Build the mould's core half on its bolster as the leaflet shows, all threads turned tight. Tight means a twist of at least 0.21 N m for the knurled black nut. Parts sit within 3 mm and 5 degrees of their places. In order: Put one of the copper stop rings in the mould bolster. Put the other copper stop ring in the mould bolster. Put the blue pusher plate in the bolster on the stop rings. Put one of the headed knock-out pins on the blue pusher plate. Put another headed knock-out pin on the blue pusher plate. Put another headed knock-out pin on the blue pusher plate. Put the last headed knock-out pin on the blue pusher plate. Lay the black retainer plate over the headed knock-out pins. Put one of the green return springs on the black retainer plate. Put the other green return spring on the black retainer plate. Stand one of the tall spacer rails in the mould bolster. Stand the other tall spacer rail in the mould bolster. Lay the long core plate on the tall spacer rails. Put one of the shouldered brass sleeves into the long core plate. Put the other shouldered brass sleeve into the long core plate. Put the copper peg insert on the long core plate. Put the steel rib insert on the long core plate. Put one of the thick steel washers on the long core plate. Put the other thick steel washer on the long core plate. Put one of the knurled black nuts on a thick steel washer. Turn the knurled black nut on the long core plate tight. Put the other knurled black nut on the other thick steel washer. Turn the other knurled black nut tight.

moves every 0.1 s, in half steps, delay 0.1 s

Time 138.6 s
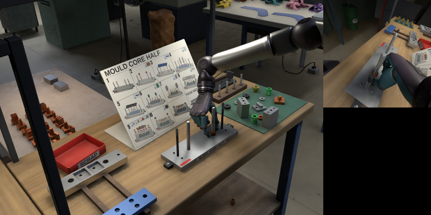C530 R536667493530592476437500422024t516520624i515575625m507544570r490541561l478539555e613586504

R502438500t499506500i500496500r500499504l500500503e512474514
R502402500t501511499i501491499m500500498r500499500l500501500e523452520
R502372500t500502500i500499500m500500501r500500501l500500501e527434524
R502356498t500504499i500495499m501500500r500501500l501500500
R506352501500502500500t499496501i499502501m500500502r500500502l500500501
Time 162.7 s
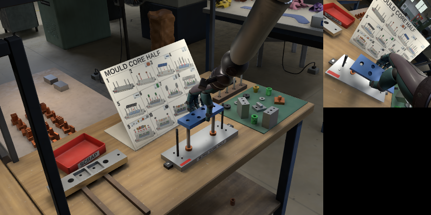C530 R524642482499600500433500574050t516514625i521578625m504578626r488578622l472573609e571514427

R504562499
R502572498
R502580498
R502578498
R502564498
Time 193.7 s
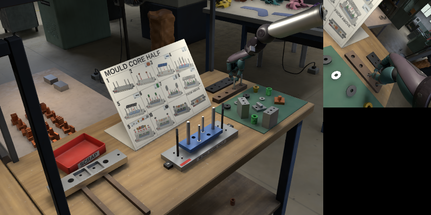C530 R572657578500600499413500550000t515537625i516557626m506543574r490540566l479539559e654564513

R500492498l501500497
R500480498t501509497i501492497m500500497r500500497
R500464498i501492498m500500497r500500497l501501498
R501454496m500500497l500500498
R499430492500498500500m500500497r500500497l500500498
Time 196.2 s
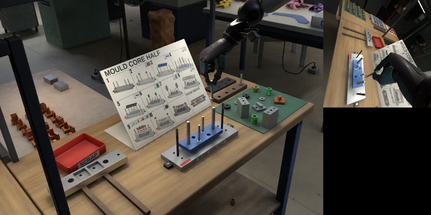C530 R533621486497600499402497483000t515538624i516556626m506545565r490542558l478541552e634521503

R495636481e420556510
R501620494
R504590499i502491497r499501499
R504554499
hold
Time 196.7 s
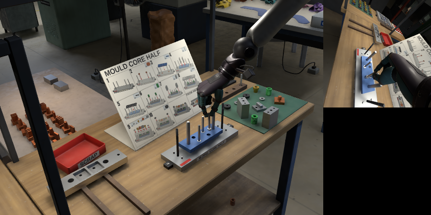C530 R532645484497600499402496481000t515538624i517556626m506545565r490542557l478541552e621531504

hold
R502498500
hold
hold
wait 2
R502502500497500504500
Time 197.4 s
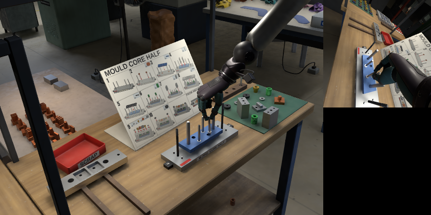C530 R532646484497600499402496481000t515538624i517556626m506545565r490542557l478541552e620531504

R502504502497500506500
R502506502497500506500
R502506500
R502508498
R502510498
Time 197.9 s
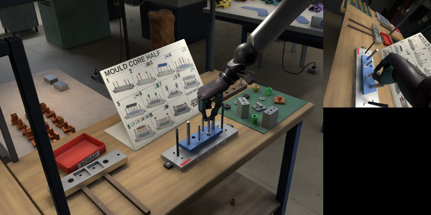C530 R532647484494600497402493481000t515538624i517556626m506545565r490542557l478541552e622534506

R502510498
R502508498
R502504498
hold
hold
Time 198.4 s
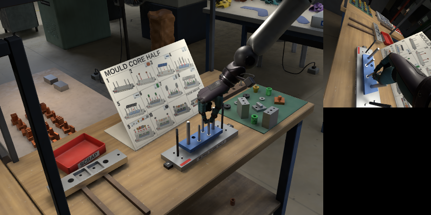C530 R531649484494600497402493481000t515538624i517556626m506545565r490542557l478541552e621535506

Rt501506499i500493498
Rt500502499i500498499
Rt500499500i500501500
Rt500497500i500503500
Rt500495500i500505500
Rt500493500i499507500m500498503r500499504l501498502
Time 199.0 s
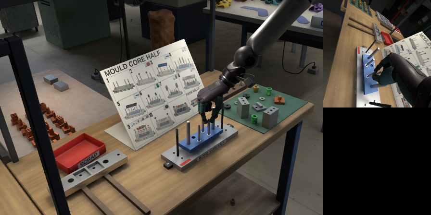C530 R532649484494600497402493481002t515535625i516559626m506545565r490542557l478541552e621535506

Rt500496500i499505500m500499504l501498503
Rl500499505
R502496500m500500502r501498504l500500504
R502478500m500500502l500500503
R504456501i500499500m500500502r500499503
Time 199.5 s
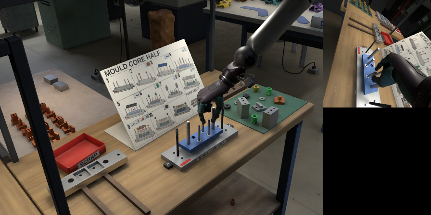C530 R531648484494600497402493481008t515531625i515564626m507543569r490540563l478539558e621535506

R507416505m500500502r500500502l501500502
R511388518500502500500m500500502
R525382546500504500500m500500502r500501502
R541398577500508498500m500500502
R554434609500510498500m500500502
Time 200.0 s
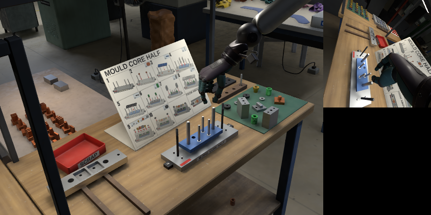C530 R535627491494600498402494483008t515531625i516563626m507543572r490540566l479539560e639529507

R561466627500512498500m500500502e606548518
R566490636500514498500e593560516
R566498638500514498500
R566500638500514498500
R566500638501514496500
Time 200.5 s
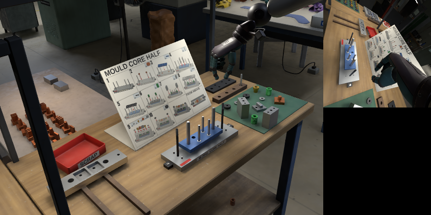C530 R549623520495600499400495493007t515531625i516563626m507543574r490540566l479539560e659540509

R566502638503514496500
R566506638503514496500e532548503
R566510638502514498500
R566514636500514498500
R564520635500514498500
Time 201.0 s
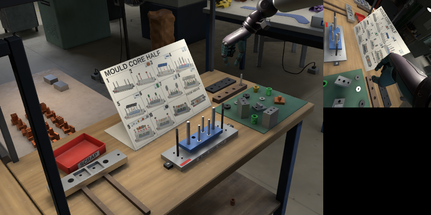C530 R564625551497600499400497504007t515531625i516563626m507543574r490540566l479539560e666550510

R565528633503514496500
R563538631503514496500
R560550625503514496500
R552572607500512498500
R542588585500510498500e441582505
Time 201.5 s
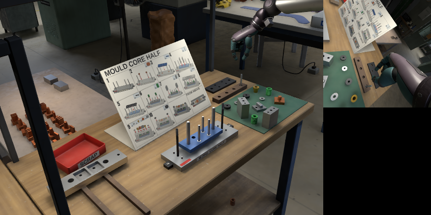C530 R578635580499600500401499514007t515531625i516563626m507543574r490540566l479539560e660562512

R526582553e449572500
R512564524e464552498
R505534507e482528497
hold
hold
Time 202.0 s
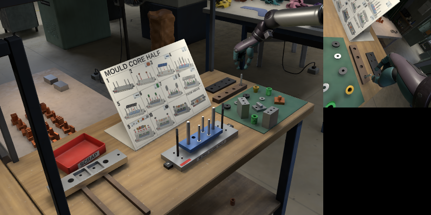C530 R581648587500600500401500517007t515531625i516563626m507543574r490540566l479539560e653573512

R500500498
hold
hold
R501508496
R499518496
R499534496
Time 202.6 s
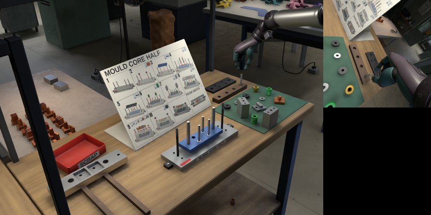C530 R581649587500600500401500517007t515531625i516563626m507543574r490540566l479539560e652574512

R499540496
R501538496
R500528498
hold
R500504498
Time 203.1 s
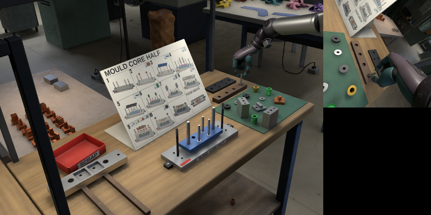C530 R581657587500600500401500517007t515531625i516563626m507543574r490540566l479539560e650579511

hold
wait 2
Rt500506500i500493500
hold
Ri501493500
Rt500505500i501492499
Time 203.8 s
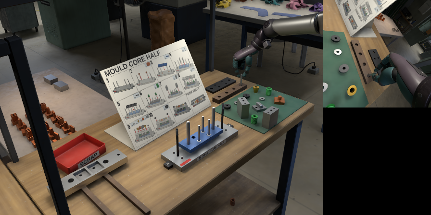C530 R581657587500600500401500517000t515535625i516557626m507543574r490540566l479539560e650579511

Rt500501499i501496499
Rt501506498i501493498m500500499r500500499l500500499
R501496496t501509497i501492497m500500497r500500497l500500497
R500486498i501493497
R502472498i501492497m500500497r500500497
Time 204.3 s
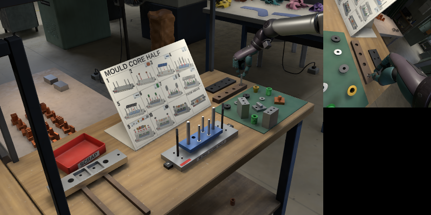C530 R581656586500600500401500517000t515536624i516555626m507543572r490540564l479539557e650578511

R502456498m500500497r500500497l501500498
R499442494m500500497l501501498
R491416480m500500497r500500497l501501498
R479390462500496500500m500500497r500500497l500500498e542426500
R467382436500494500500e549418499
